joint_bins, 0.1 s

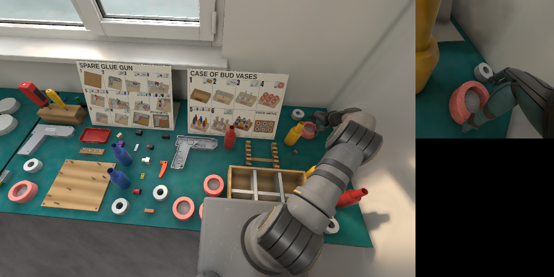R joints 38 69 0 57 48 38 -83, 577 -290 51, 0 0 -100, 98 19 0, 61, tips 12 -10 103, 13 89 104, 5 37 63. Torso joints 533. Base. Head 4 57. Camera 10 163 771, 54 4 -84, 7 -100 0

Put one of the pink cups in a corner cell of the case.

128 131 129 126 128 127 127 192 128 128 128 128 128 128 128 128 128 128 128 128 128 128 128
